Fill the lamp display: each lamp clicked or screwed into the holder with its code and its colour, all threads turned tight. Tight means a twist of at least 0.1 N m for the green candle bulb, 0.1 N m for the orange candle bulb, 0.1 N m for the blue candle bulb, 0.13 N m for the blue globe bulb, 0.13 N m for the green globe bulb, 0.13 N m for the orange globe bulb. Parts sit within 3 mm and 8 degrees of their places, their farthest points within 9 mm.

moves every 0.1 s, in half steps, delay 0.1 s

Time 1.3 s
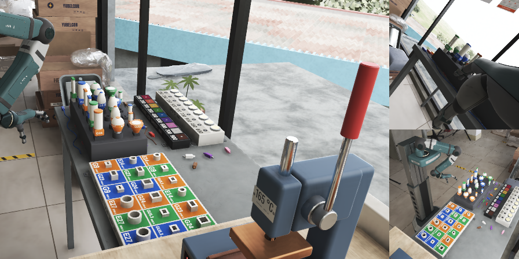C525 R359680600519588544545453576096t515488623i521606624m504606625e369584609

hold
Rm500498500
Ri498500500m500481499
Ri496500500m500456485
Ri495500500m501446462
Rm502460457
Ri498500500m502483470
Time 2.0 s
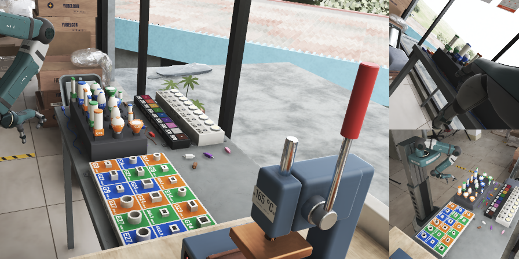C525 R359680600519588544545453576073t515488623i516604624m505548591e369584609

Rm501496488
Rm500499494
Rt500501500i500499500m500500495
R506490510498500501500t500512501i500489501
R514472529494498501500t500513501i500487501
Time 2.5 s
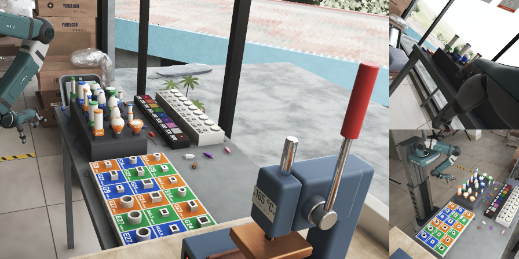C525 R360679601519588543545453576066t515492624i516601625m506543575e369582609

R523452549489498504500t500514501i500486501
R531436568485498506500t500513500i500486500
R532424574482496508500t500513500i500487500
R531418572480496509500t500503500i500499500
R528412567480496509500t500514499i500489499m500500498
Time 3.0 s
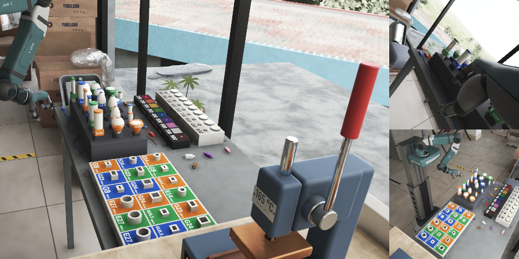C525 R367662618513594530545467583037t515511624i516581625m506544574e367541609

R527408561479496507500t500503500i500496500m500500501
R521400550475496509500t500503500m500500501
R516396537475498512500m500500501
R511400524476498511500
R505410513480498509500
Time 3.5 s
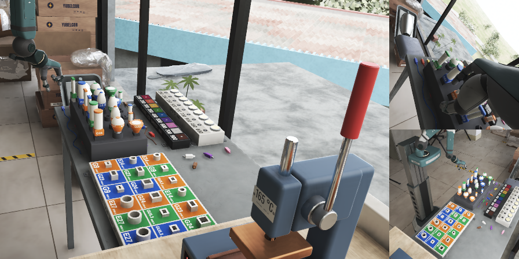C525 R372636629504599510545490589030t515516624i516577625m506543574e355500585

R501430506483498507500
R501452502487498505500
R500474500
hold
hold
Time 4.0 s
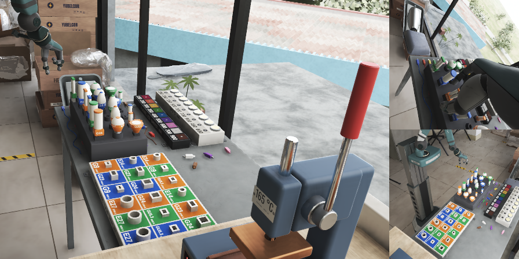C525 R372625629500600501544499590030t515516624i516577625m506543574e348490573

hold
hold
R524504502498506501500
R552508507498512501500
R582514512500516500500
R601520512500520500500
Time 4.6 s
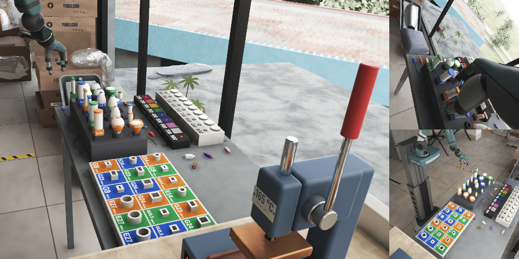C525 R379626630500600500549500587030t515516624i516577625m506543574e353493575

R609522510500522500500
R612520511500520500500
R613520510501518497500
R613520510501516497500
R611520509500516500500
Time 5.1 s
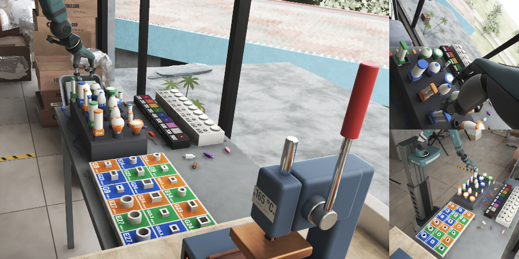C525 R407632634500600500564501577030t515516624i516577625m506543574e368502579

R603518509500516500500
R584514506502512499500
R559510504501506497500
R532504500
hold
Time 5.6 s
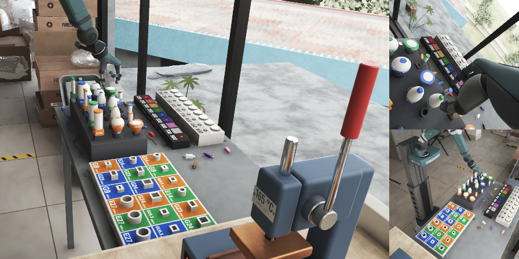C525 R429636637500600500572501570030t515516624i516577625m506543574e377509581

hold
hold
R502516499500502500500
R503536501
R503556501
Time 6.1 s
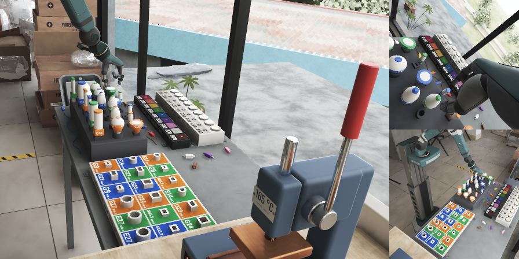C525 R430638636500600500572500569030t515516624i516577625m506543574e378512582

R503568501
R502566499
R499554498
R499538498
R500524500502502499500
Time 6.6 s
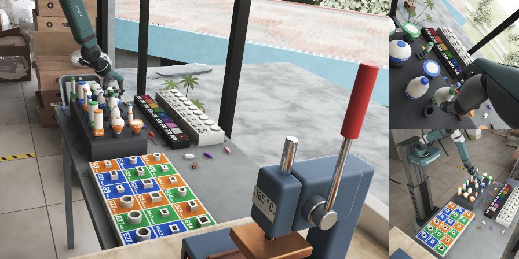C525 R430654636500600499572501569030t515516624i516577625m506543574e384523587

R500512500
R499504498500500500500
R500500500
hold
Rt500505500i500495500
hold
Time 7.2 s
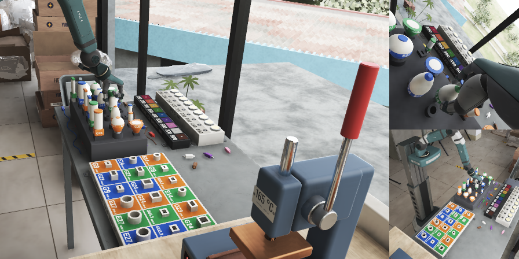C525 R430657637500600500572500569029t515516624i516577625m506543574e384524587

Rt500505500i500495500
Rt500505500i500495500
Rt500504500i500495500
Rt500504500i500495500
Rt499500500i499500500
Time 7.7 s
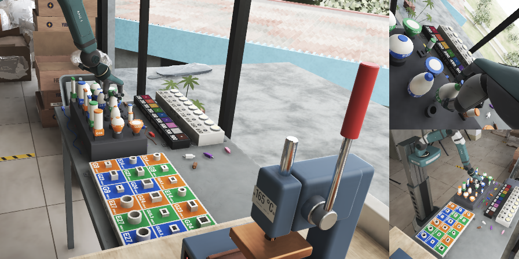C525 R430656637500600500572500569019t515523625i516569626m506543574e384524587

Rt500505499i500496499m500500499
Rt501509498i501491498m500500497
Rt501512497i501488497
R500498500m500500497
R500486500t501512497i502488497m500500497
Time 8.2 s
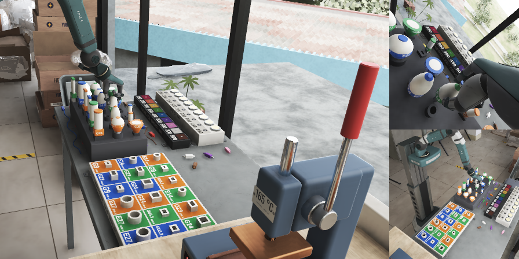C525 R430656637500600500572500569016t515525624i515568625m506544571e384524587

R499470498i502488497m500500497
R499446498m500500497
R503426496
R508418489500502500500m500500497
R513420482500504500500
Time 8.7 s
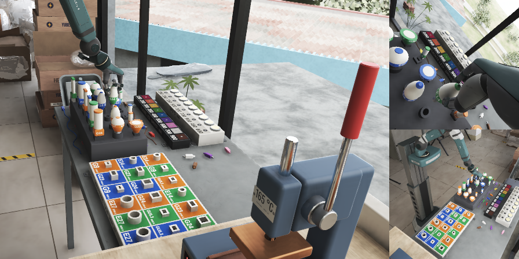C525 R431641636500600500573500568016t515525624i516568625m506544567e379513582

R520432470500508500500m500500497
R529444461500510500500
R536458450498512501500
R543468437498516501500t500511498m500501498
R550482426500518500500
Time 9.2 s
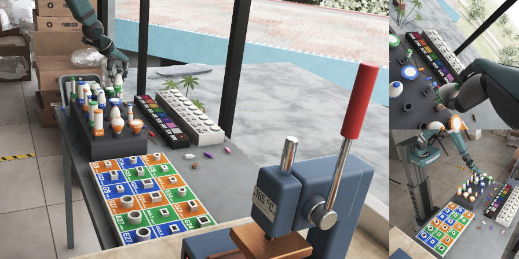C525 R439627624500600500579500561016t515525624i515568625m506544564e377503572

R557492418500520500500
R561498413500520500500
R564500409500522500500
R565500407500522500500
R565500407500522500500
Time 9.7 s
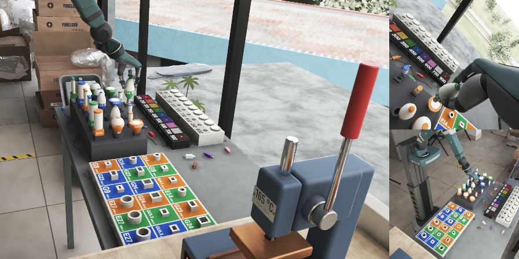C525 R455626602500600501590500544017t515525624i516568625m506545562e383503562

R565500407500520500500
R564500405499520498500
R564500405499520498500
R564500405500520500500
R564500405500520500500
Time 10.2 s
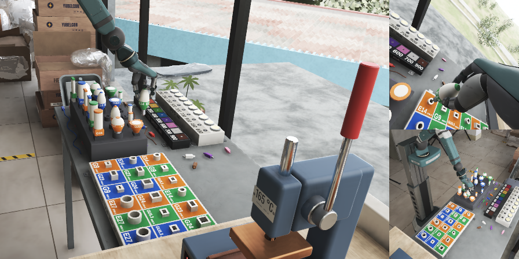C525 R470626580500600500596500527017t515525624i516568625m506545562e388505554

R562500406500520500500
R562500406500518500500
R563500408499518498500
R563500408499516498500
R562500406500516500500
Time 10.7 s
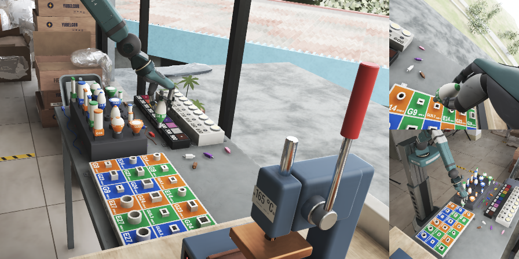C525 R489626553500600500600500508017t515525624i516568625m506545562e397512541

R561500409500516500500
R559506410499514498500
R554518417499512498500
R547532428499512498500
R540550441499510498500
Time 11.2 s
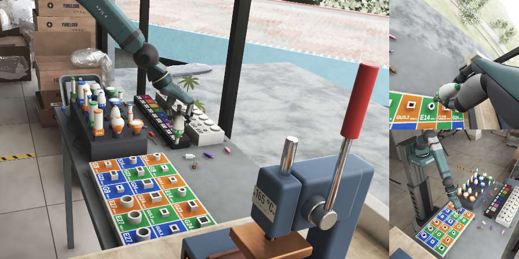C525 R504630531500600500600500495017t515525624i516568625m506545562e405524532

R531568453499508498500
R519582469
R511590482
R505588493
R501578497
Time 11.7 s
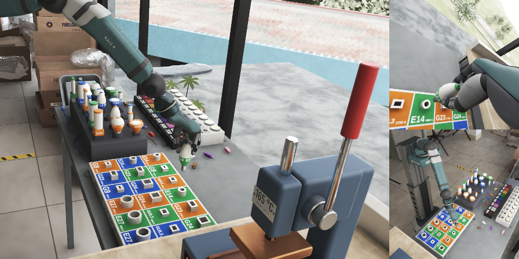C525 R509652524500600500600500492017t515525624i516568625m506545562e412543528

R500558500
R498538501
R498518501
hold
hold
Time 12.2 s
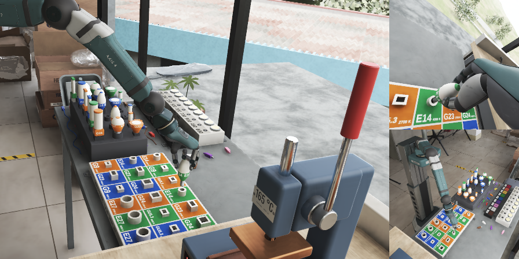C525 R509661524500600500600500492017t515525624i516568625m506545562e414550528

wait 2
R501504497503504498500t502512497
R502510495504506495500
R502510495503504496500
R501508497502502499500
hold
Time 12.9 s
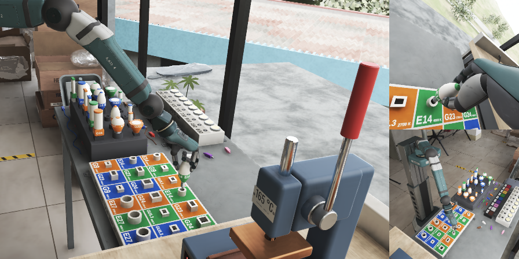C525 R509662523502600502599498488017t516525624i516568625m506545562e414551528

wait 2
R499500498
hold
R499504498
R499508498
R499510498
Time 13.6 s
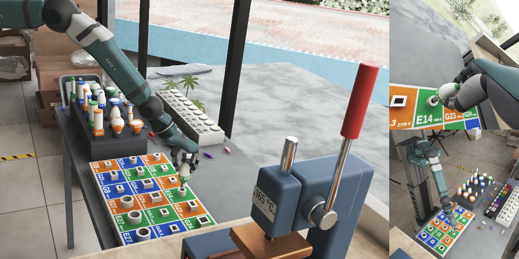C525 R509664523502600502599498488017t516525624i516568625m506545562e414552527

R500508500
R500508500
R500510500
R500510500t500511498
R500510500
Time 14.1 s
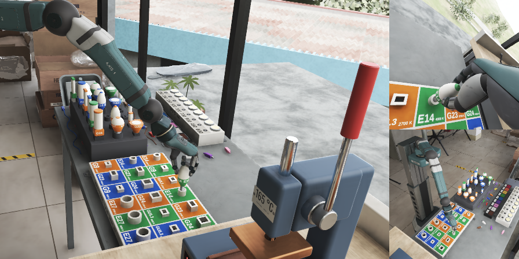C525 R509666522502600502599498488017t516524624i516567625m506545562e414554527

R500512500
R500500500500500500500
hold
hold
hold
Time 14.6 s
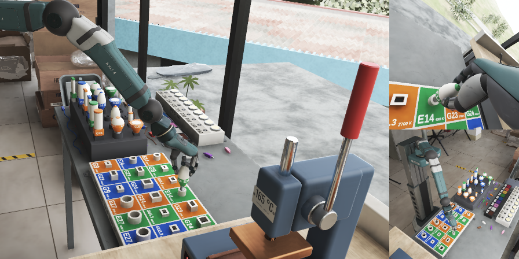C525 R509666522502600502599498488017t516524625i515567625m506545562e414554527

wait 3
Rt500501499i500499499m500500502
Rt500495500i500505500
Rt496496500i504504500m500500503
Rt489499500i511501500
Rt484505500i516495500m500500502
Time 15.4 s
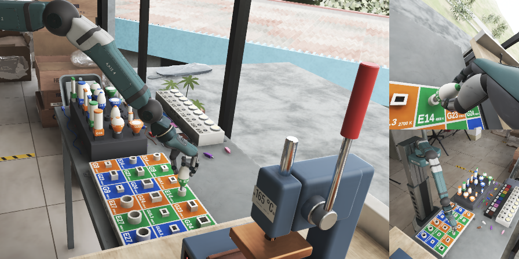C525 R509666522502600502599498488023t513520624i518571625m506545565e414554527

Rt484508500i514492500m500500502
Rt492509500i507492500
Rt502511500i499490499m500500502
Rt509513499i493487497
Rt510512499i492487496
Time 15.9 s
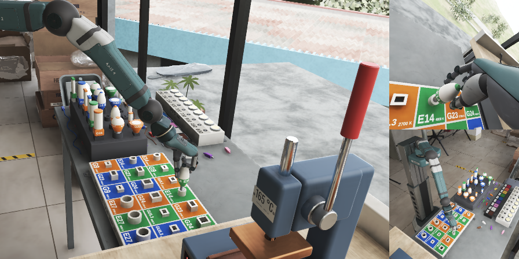C525 R509666522503600502599498488007t499531625i533561625m506544568e414554527

Rt511507500i493490497
Rt511506500i492490497
Rt512506499i492490496
Rt513507498i492490496
Rt514509497i492490495
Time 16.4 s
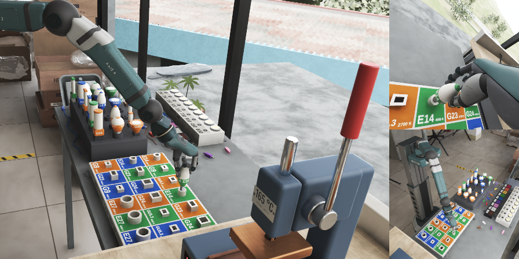C525 R509666522503600502599498488010t503529625i528563626m506545568e414554527

Rt514510497i491489496
Rt513512497i492488496m500500501
Rt512513496
hold
Rt503498500i498502500
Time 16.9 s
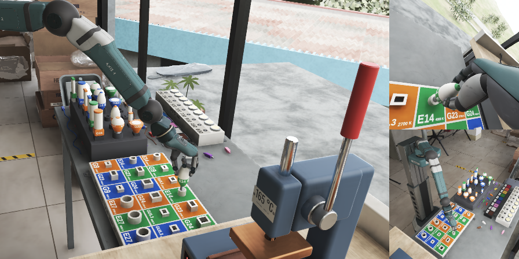C525 R509666522503600502599498488017t515524625i516567625m506544569e414554527

Rt502496500i499505500
Rt499496500i500505500
R500500500t492498500i507502500
Rt484503500i514497500
Rt482508500i518492500
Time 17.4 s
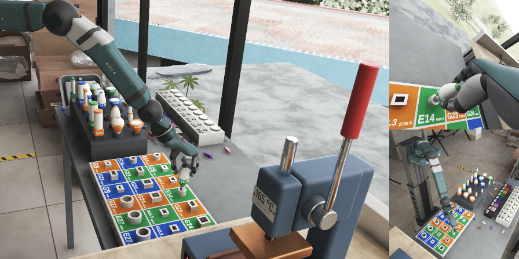C525 R509666523503600502599498488023t512520625i519571625m506545569e414554527

R500500500t488510500i512491500
Rt498511500i503490499
Rt507513499i495488497
Rt510513499i492487496
Rt511507500i492489497
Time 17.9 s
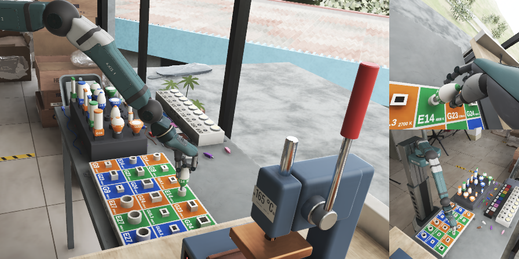C525 R509666522502600502599498488006t499532625i533561625m506545569e414554527

Rt511506500i492490497
Rt512506499i492490496
Rt512507498i492490496
Rt513509497i491490495
Rt513510497i491490496
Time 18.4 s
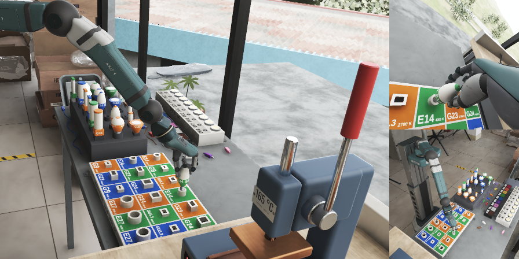C525 R509666522503600502599498488012t504527625i527564626m506545569e414554527

Rt513512497i492489496
Rt512513496i495487496
Rt510514496i497487496
Rt504499499i497501500
Rt502497500i499504500
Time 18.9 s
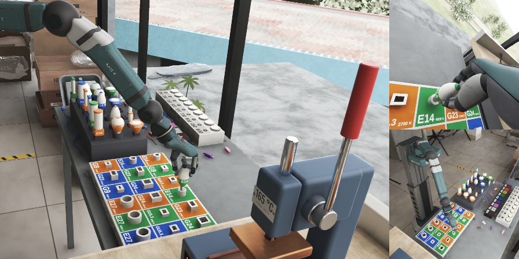C525 R509667522503600502599498488017t516523625i515567625m506545569e414554527

Rt500496500i499504500
R500500500t495498500i505503500
Rt487501500i512499500
Rt482506500i517494500
Rt484509500i514492500
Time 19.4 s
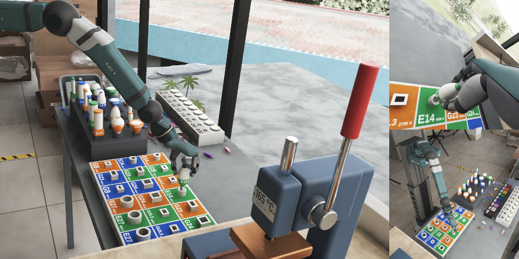C525 R509666523502600502599498488022t508521625i523570625m506545569e414554527

Rt493510500i506491500
Rt504512499i498489498
Rt510514499i493487496
Rt512508500i493489497
Ri493490497
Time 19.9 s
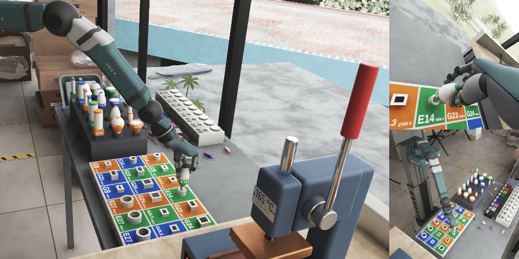C525 R509666522503600502599498488005t499533625i532561625m506545569e414554527

Rt511506499i492490496
Rt512507498i492490496
Rt512508498i491490496
Rt513509498i491490496
Rt514510497i492489496
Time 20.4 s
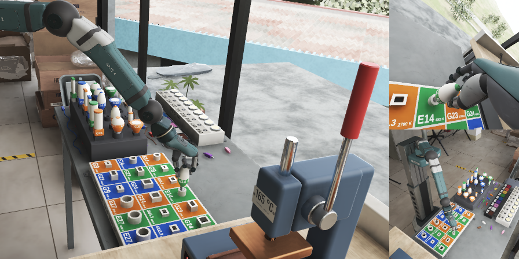C525 R509666522503600502599498488013t505527625i525565626m506545569e414554527

Rt513512497i494488496
Rt511513496i496487496
Rt506500500i497500500
Rt503498500i498503500
Rt502496500i499505500
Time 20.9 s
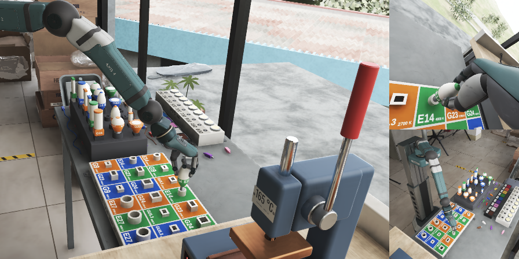C525 R509667522503600502599498488019t516523625i515568626m506545569e414554527

Rt499497499i502503499
Rt490499499i509501499
R500500500t483504500i516496500
Rt482508500i516492500
Rt489510500i509491500
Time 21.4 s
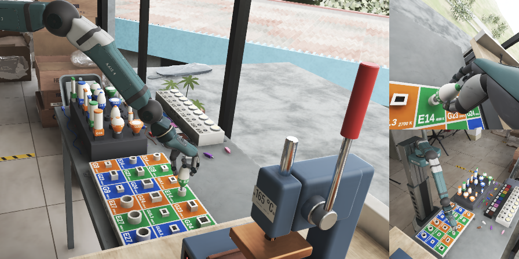C525 R509666523503600502599498488020t504522625i528569625m506545569e414554527

Rt500511500i501490499
Rt508513499i494488497
Rt510513499i492487497
Rt511507500i493490497
Rt511506500i493490497
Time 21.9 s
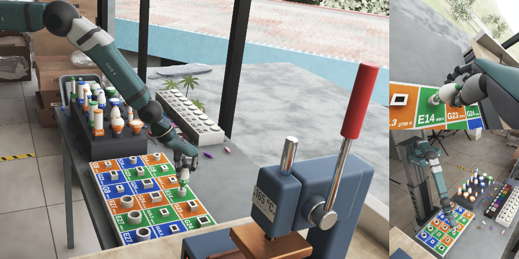C525 R509666523503600502599498488006t499532625i532561625m506545569e414554527

Rt512506499i492490496
Rt513508498i492490496
Rt514509497i492490495
Rt514510497i492489496
Rt513512497i493488496
